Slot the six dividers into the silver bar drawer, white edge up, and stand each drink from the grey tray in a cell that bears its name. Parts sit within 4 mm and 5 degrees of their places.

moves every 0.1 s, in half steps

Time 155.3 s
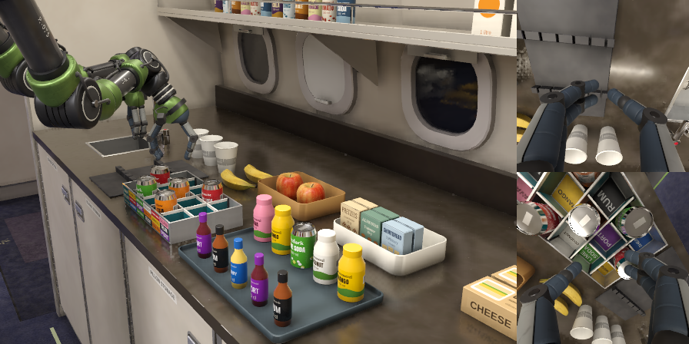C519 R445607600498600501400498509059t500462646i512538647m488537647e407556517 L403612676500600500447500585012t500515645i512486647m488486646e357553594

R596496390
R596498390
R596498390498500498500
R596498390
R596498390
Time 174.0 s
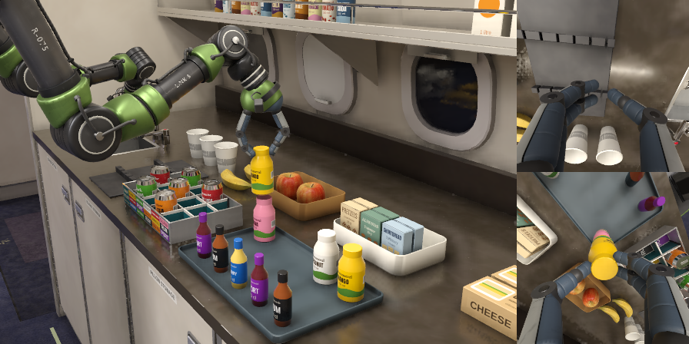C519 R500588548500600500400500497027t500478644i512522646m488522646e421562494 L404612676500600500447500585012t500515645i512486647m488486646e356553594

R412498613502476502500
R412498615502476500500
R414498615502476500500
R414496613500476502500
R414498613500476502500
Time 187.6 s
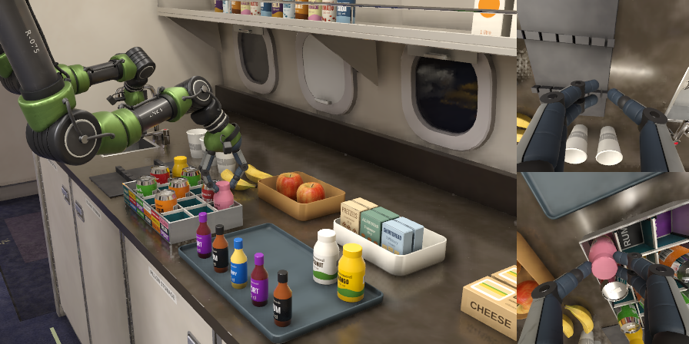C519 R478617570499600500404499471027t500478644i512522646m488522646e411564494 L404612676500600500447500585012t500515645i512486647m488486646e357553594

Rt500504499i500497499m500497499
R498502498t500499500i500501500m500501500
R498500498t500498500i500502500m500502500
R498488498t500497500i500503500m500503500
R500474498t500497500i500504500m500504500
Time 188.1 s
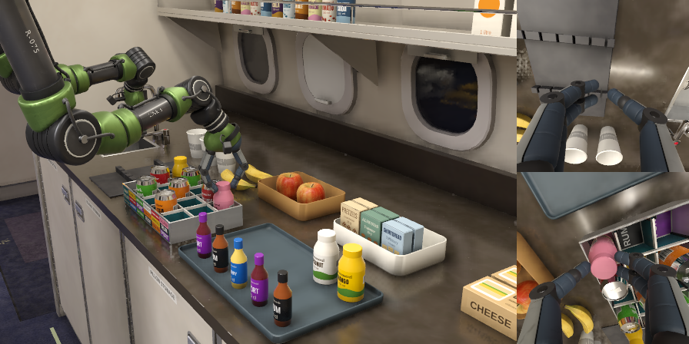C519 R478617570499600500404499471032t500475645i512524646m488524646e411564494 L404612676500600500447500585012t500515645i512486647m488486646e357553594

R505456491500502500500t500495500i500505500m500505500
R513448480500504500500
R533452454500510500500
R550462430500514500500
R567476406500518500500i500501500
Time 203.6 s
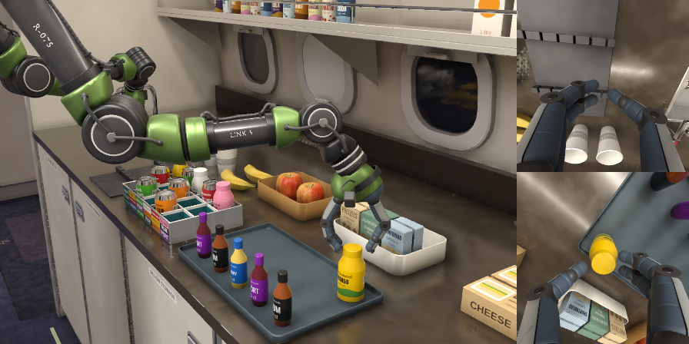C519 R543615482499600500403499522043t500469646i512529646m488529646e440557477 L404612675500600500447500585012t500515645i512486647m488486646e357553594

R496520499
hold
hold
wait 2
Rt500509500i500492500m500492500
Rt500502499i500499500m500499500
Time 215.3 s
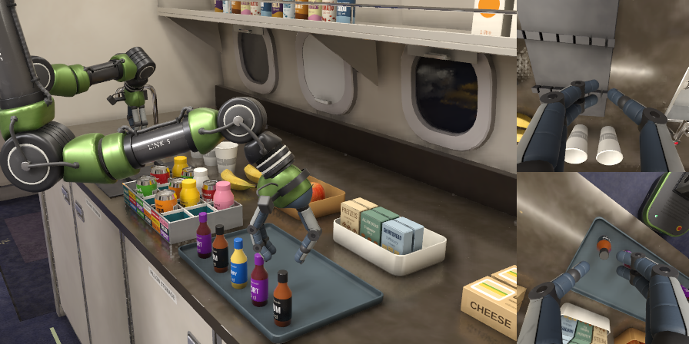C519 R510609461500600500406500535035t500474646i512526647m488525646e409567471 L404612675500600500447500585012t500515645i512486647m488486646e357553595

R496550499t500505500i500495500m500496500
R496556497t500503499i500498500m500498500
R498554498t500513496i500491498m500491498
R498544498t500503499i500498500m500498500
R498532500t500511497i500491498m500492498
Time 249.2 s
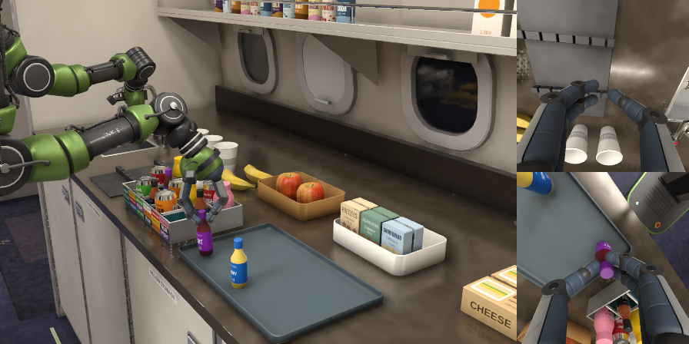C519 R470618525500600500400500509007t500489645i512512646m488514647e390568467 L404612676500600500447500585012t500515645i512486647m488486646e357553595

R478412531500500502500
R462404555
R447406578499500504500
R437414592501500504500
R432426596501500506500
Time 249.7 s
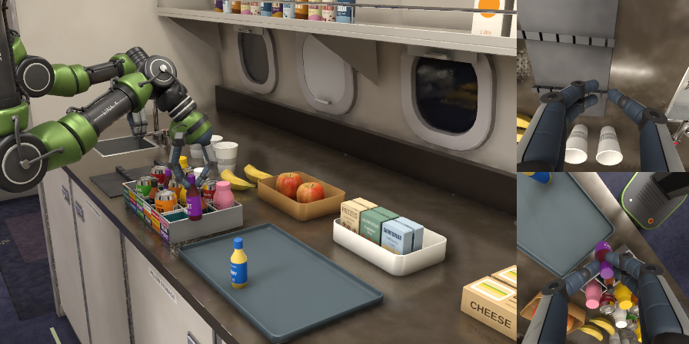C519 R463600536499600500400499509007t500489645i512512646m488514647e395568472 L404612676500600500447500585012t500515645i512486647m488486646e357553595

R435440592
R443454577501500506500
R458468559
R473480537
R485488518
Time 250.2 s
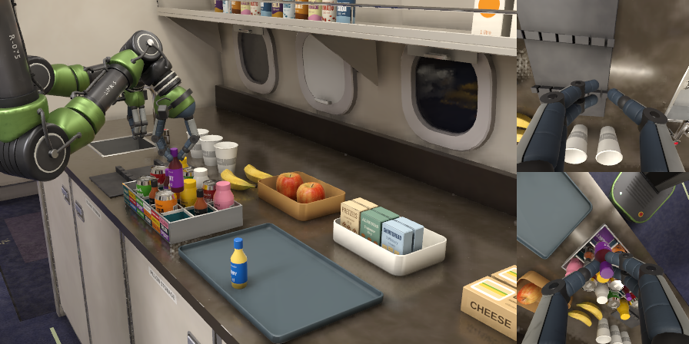C519 R453592551497600500401496509007t500489645i512512646m488514647e400568482 L404612676500600500447500585012t500515645i512486647m488486646e357553594

Rt500509497i500492497m500490496
hold
hold
R498512498500500502500
R498528498
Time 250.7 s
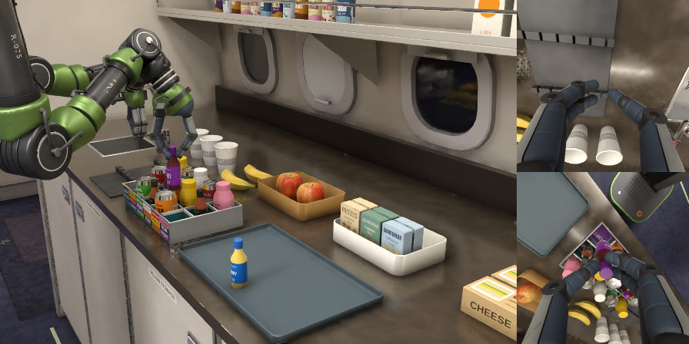C519 R452591553496600501401496509007t500488645i512511646m488514646e401568482 L404612676500600500447500585012t500515645i512486647m488486646e357553594

R500554498
R500578498500500502500
R501600496
R499614496
R499608496
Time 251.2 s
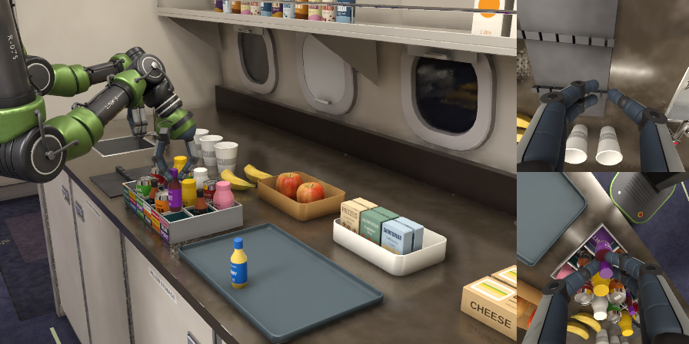C519 R452607553494600500401494509007t500488645i512511646m488514646e399568479 L404612676500600500447500585012t500515645i512486647m488486646e357553594

R498590498
R498562498
R498540498
R498520498
hold
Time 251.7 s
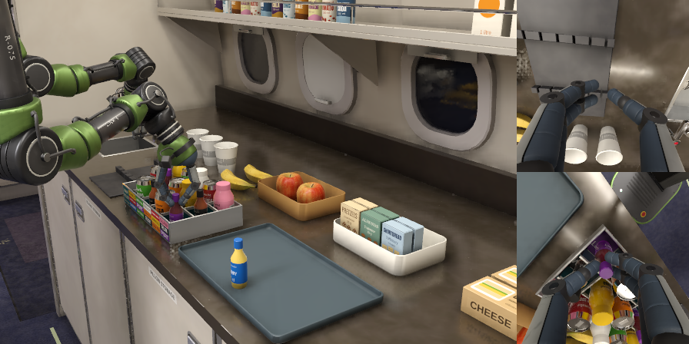C519 R452620553494600500401494509007t500488645i512511646m488514646e398568477 L404612676500600500447500585012t500515645i512486647m488486646e357553595

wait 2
R498500498t500507497i500494497m500493497
R500502498t500502499i500498499m500497499
Rt500499500i500501500m500501500
Rt500498500i500502500m500502500
R498490498t500497500i500503500m500503500
R498474498t500496500i500504500m500504500
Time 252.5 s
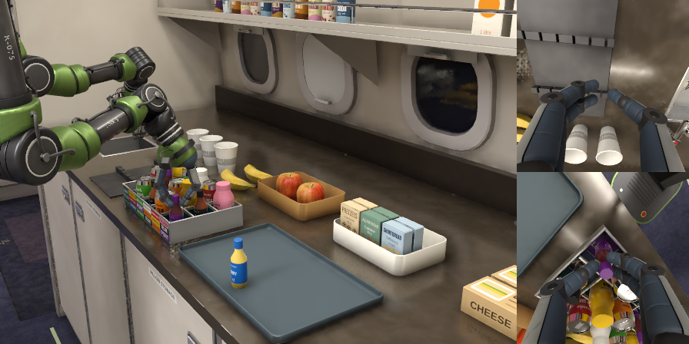C519 R452620553494600500401494509012t500486645i512514646m488516647e398568477 L403612676500600500447500585012t500515645i512486647m488486646e357553595

R500452498t500492500i500508500m500508500
R503438494m500505500
R513438478m500502500
R526448455i500502500
R542462425498500498500
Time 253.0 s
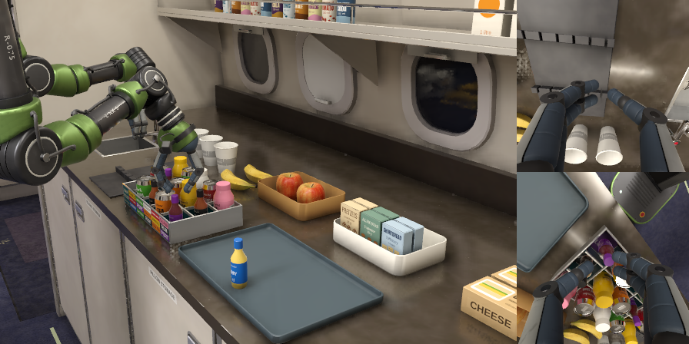C519 R453610550494600500401494509026t500478645i512521646m488521647e398568477 L403612676500600500447500585012t500515645i512486647m488486646e357553595

R557474405
R567486390499500496500
R572492385
R572496383501500496500
R572498383501500496500
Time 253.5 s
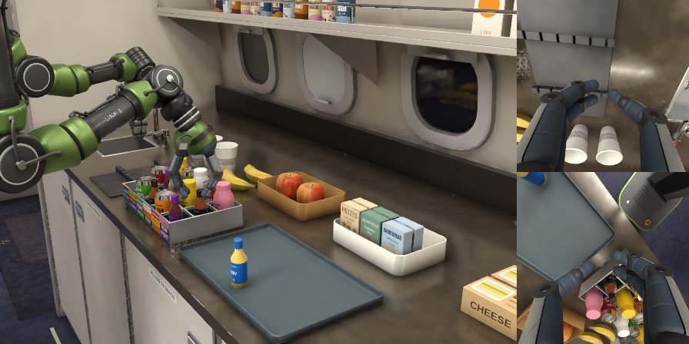C519 R466607530496600500401496509026t500478645i512521646m488521647e393568470 L404612675500600500447500585012t500515645i512486647m488486646e357553595

R573500381
R573498381499500494500
R570498382
R570498386499500494500
R563500395
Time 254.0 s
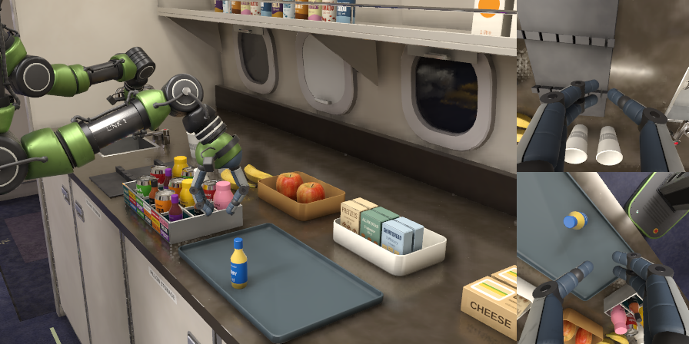C519 R481607507498600500400498509026t500478645i512521646m488521647e389568469 L404612676500600500447500585012t500515645i512486647m488486646e357553595

R555500411
R539500433
R529498453
R514498474
hold
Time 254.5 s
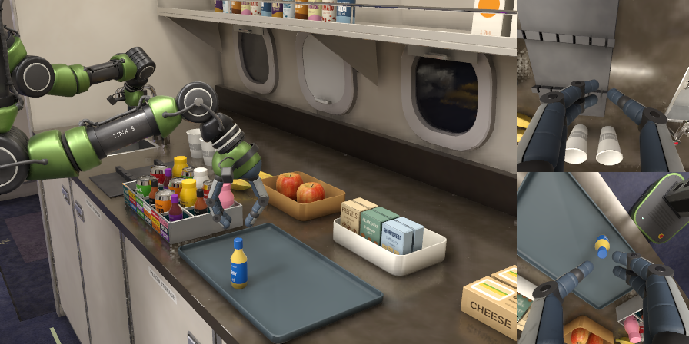C519 R489607494499600500400499509026t500478645i512521646m488521647e391568471 L404612676500600500447500585012t500515645i512486647m488486646e357553595

hold
R498498498500500498500
hold
hold
hold
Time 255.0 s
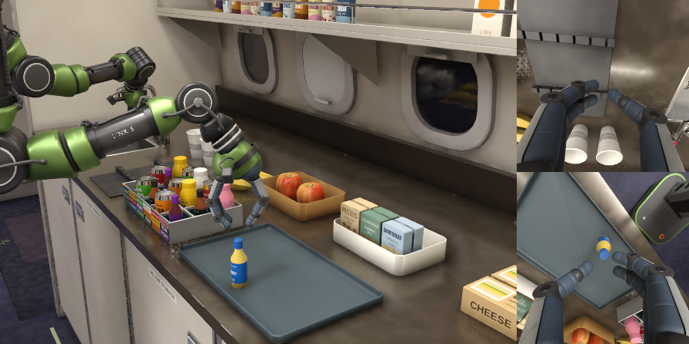C519 R490607493500600500400500509026t500478645i512521646m488521647e391568471 L404612676500600500447500585012t500515645i512486647m488486646e357553595

R500508500t500502500i500499500m500498500
R500518500t500509497i500494498m500493498
R500536500t500503499i500498499m500498499
R498550498t500509497i500493498m500493498
R498556498t500497502i500501501m500502501
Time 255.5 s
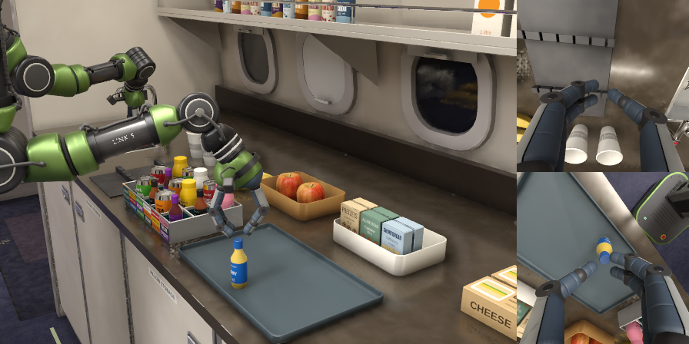C519 R490611493500600500400500509016t500484644i512517645m488517645e390568471 L404612676500600500447500585012t500515645i512486647m488486646e357553595

R498554498t500496502
R498544498
R498530500
R498516498
hold
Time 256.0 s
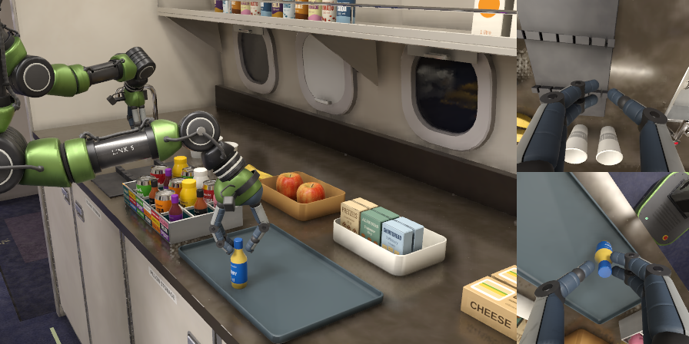C519 R490620493500600500400500509022t500480646i512518646m488519646e389568470 L404612676500600500447500585012t500515645i512486647m488486646e357553595

R498502498
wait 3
Rt500505500i500496500m500495500
hold
Rt500505500
Rt500505500i500496500m500495500
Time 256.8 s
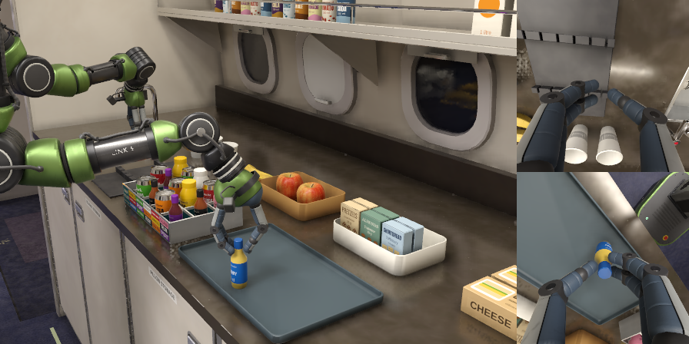C519 R490620493500600500400500509014t500484646i512515646m488515646e389568470 L404612676500600500447500585012t500515645i512486647m488486646e357553595

Rt500505500i500496500m500495500
Rt500501500m500500499
Ri500496500m500501499
Rt500505498i500498500m500496499
Rt500510496i500496498m500492498
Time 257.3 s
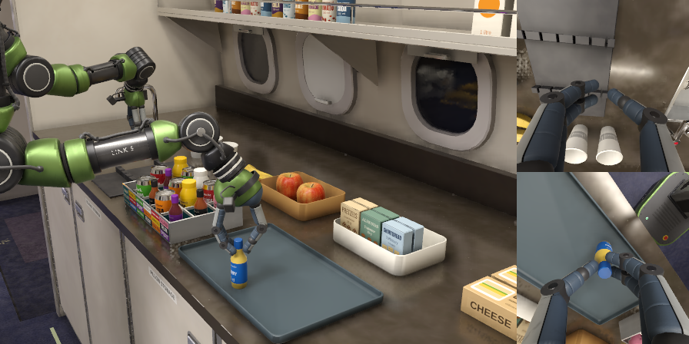C519 R490620493500600500400500509010t500486646i512512647m488514646e389568470 L404612676500600500447500585012t500515645i512486647m488486646e357553595

hold
R500492500i500496498
R500480500
R498456502i500495498
R493428505m500492497
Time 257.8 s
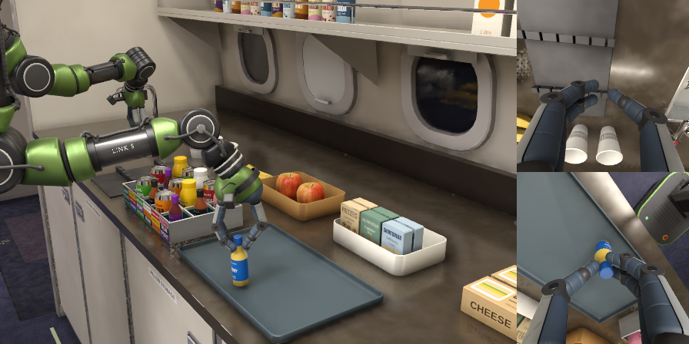C519 R490619493500600500400500509008t500488645i512512646m488513647e389568470 L404612676500600500447500585012t500515645i512486647m488486646e357553595

R485404518500496500500
R473388539500490500500t500508497m500491497
R457392563500482502500t500509497i500494498
R444406583500474502500t500510496i500493497m500490496
R432428600500470502500
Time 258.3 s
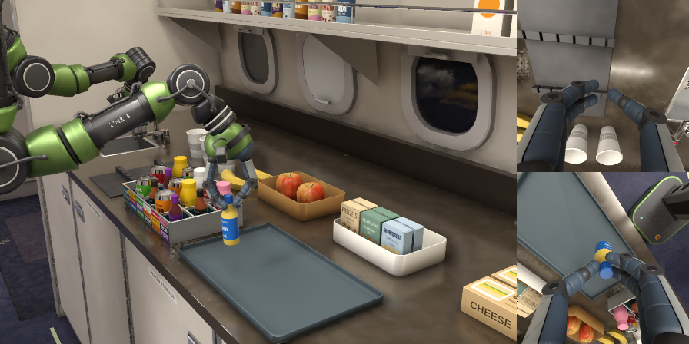C519 R485598502500600500400500501008t500488645i512512646m488513647e391568470 L404612675500600500447500585012t500515645i512486647m488486646e357553595

R426448611500466502500
R421466618500464502500
R419482622502462502500
R419492622502462502500
R419498624501462504500
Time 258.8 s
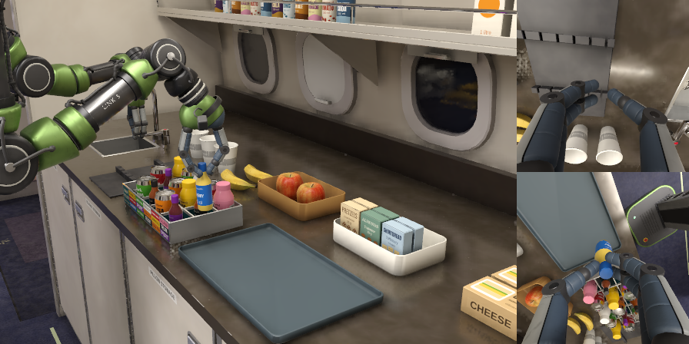C519 R470591525500600499403500477007t500488645i512512646m488513647e392568469 L404612676500600500447500585012t500515645i512486647m488486646e357553595

R419500624501462504500
R418500626501462504500
R417500624502462502500
R419500624500462502500
R419500624500462502500
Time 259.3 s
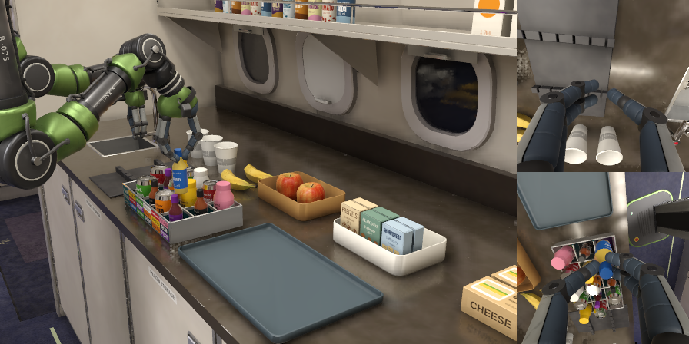C519 R454591550499600498412498452007t500488645i512512646m488513647e397568475 L404612676500600500447500585012t500515645i512486647m488486646e357553595

R419500624500464502500
R419500624502464502500
R419500624502462502500
R419498624502462502500
R419498624500462502500
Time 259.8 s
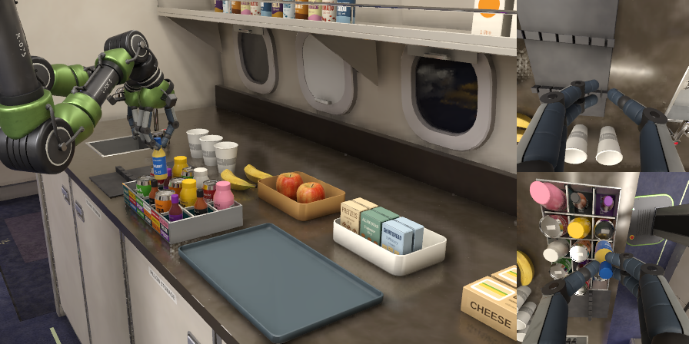C519 R438591576498600497427497431007t500488645i512512646m488513647e401567489 L404612676500600500447500585012t500515645i512486647m488486646e357553594

R419498622500464502500
R419498620500464502500
R426498613502466502500
R434498598502470502500
R449496576502476500500
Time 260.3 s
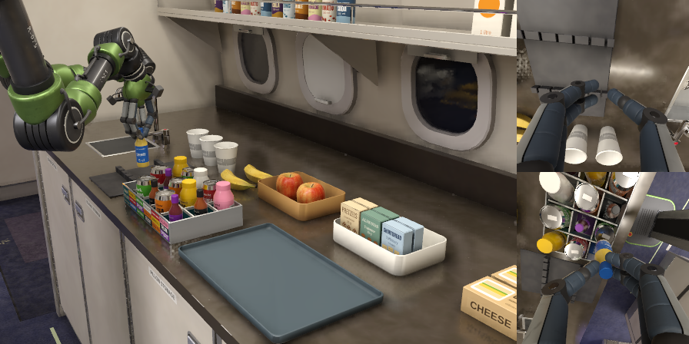C519 R423591600498600496446495416007t500488645i512512646m488513647e401562506 L403612676500600500447500585012t500515645i512486647m488486646e357553594

R463496551502482500500
R478496529
R488498513t500507497i500496498m500492497
hold
hold
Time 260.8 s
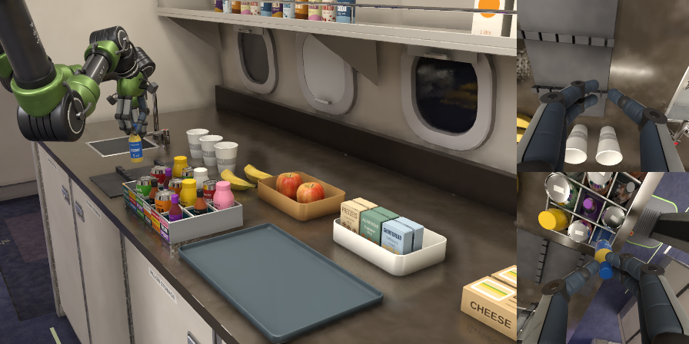C519 R418591607498600496453496412008t500488645i512512646m488513647e400560511 L403612676500600500447500585012t500515645i512486647m488486646e357553594

Rt500507498
hold
R501500496
R501510496
R501524494502500502500
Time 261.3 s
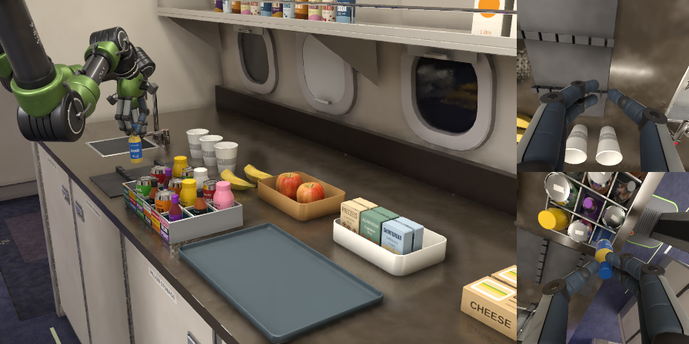C519 R418592607498600496453496412008t500488646i512512646m488513647e400560511 L403612676500600500447500585012t500515645i512486647m488486646e357553594

R501552494504500503500
R501576494505500505500
R501602494
R499612496
R499606496t500508496i500495498
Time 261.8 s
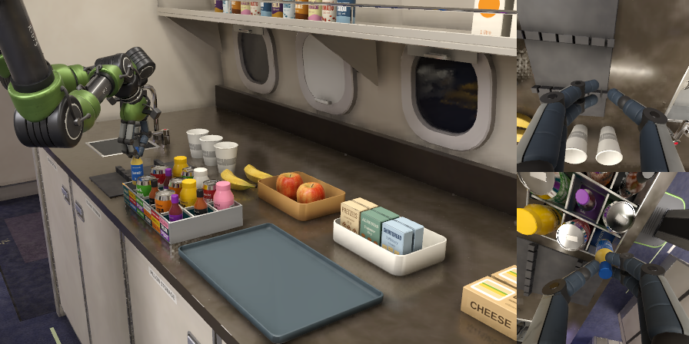C519 R418609607496600498453497412008t500488646i512512646m488513647e400561507 L403612676500600500447500585012t500515645i512486647m488486646e357553594

R499590496t500509496i500494498m500491497
R499562496t500510496i500493498m500490497
R499538496m500490496
R501518496t500508497i500494498
Rt500507498i500496499m500492497
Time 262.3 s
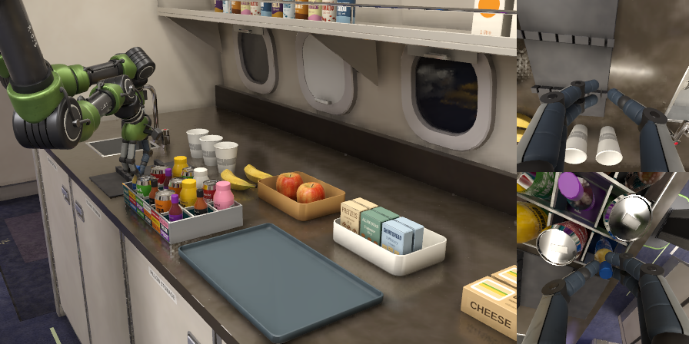C519 R418620607496600499453497412007t500488645i512512646m488513647e400562506 L403612676500600500447500585012t500515645i512486647m488486646e357553594

hold
Rt500507497
hold
hold
R498500498t500504499i500498499m500496499
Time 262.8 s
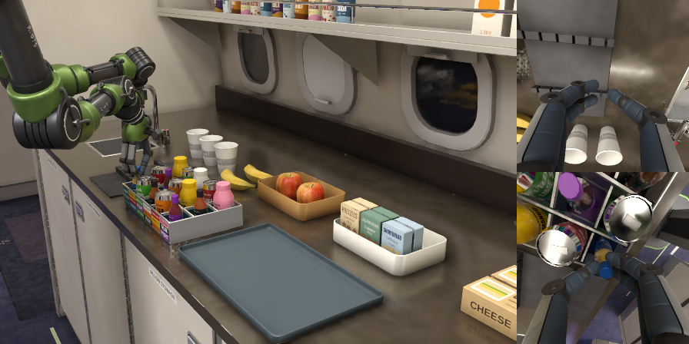C519 R418620607496600499453497412008t500488645i512512646m488513647e400562506 L403612676500600500447500585012t500515645i512486647m488486646e357553594

Rt500500501i500499500m500499500
R498502498t500498500i500502500m500501500
R500500498t500497500i500503500m500503500
R500488498t500496500i500505500m500504500
R500468498t500491500i500509500m500508500
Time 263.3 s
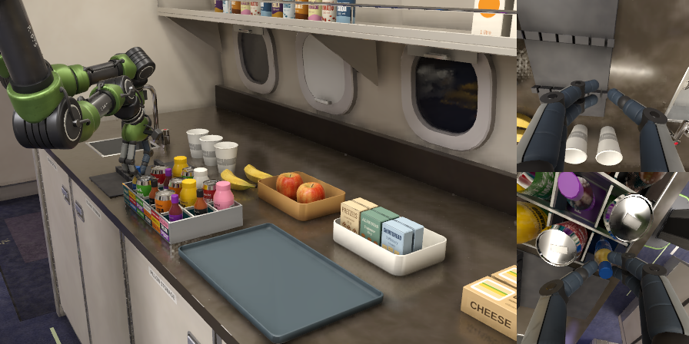C519 R418620607496600499453497412016t500483646i512516646m488516647e400562506 L403612676500600500447500585012t500515645i512486647m488486646e357553594

R501436496t500493499i500507500m500506499
R499408492i500504500
R498382482m500501500
R497370465500500498500
R496376437
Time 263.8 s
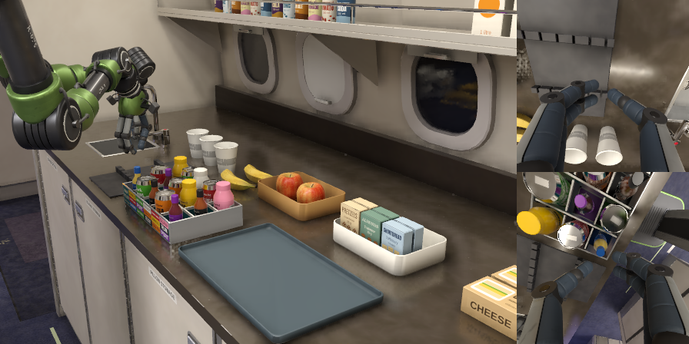C519 R418600604497600499453498412027t500477645i512521646m488521647e400562505 L403612676500600500447500585012t500515645i512486647m488486646e357553594

R494392408
R494422380500500498500
R492450364501498496500
R491476358
R492490366499500496500
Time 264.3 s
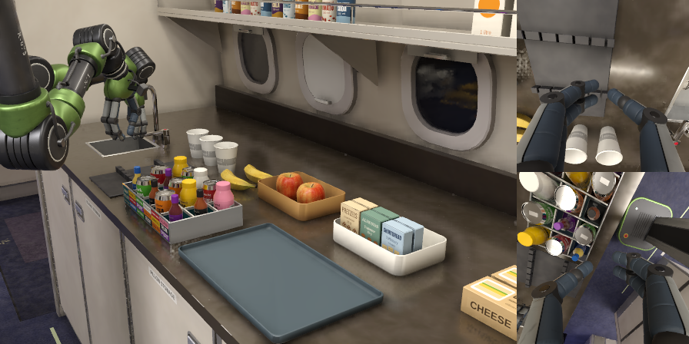C519 R417587584498600500453500412027t500477645i512521646m488521647e398567489 L403612676500600500447500585012t500515645i512486647m488486646e357553594

R493498390
R495500421498500498500
R496500453
hold
hold
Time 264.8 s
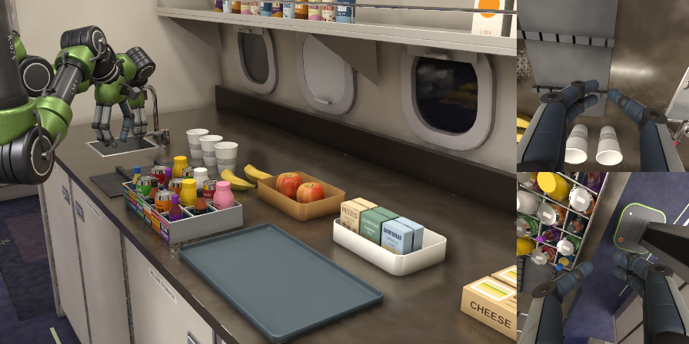C519 R416587568500600500453500412027t500477645i512521646m488521647e396568476 L404612676500600500447500585012t500515645i512486647m488486646e357553595

hold
hold
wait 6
R501500496
hold
hold
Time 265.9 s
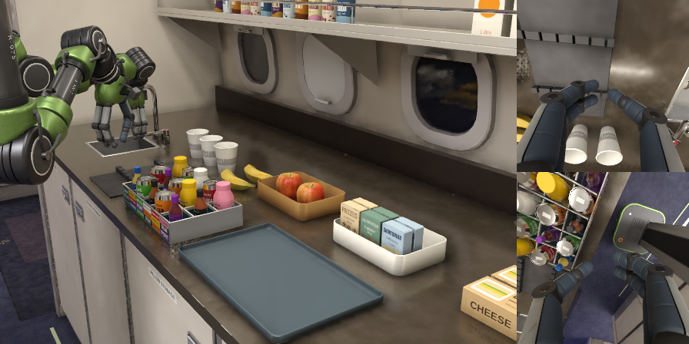C519 R416587568500600499453499412027t500477645i512521646m488521647e396568475 L403612676500600500447500585012t500515645i512486647m488486646e357553595

hold
hold
hold
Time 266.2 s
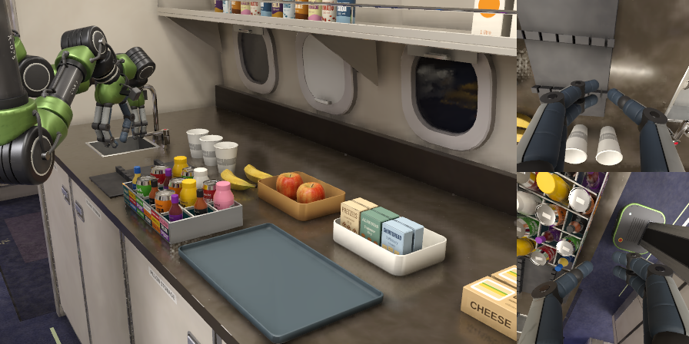C519 R416587568500600500453499412027t500477645i512521646m488521647e396568475 L403612676500600500447500585012t500515645i512486647m488486646e357553595

hold
R498498498
done
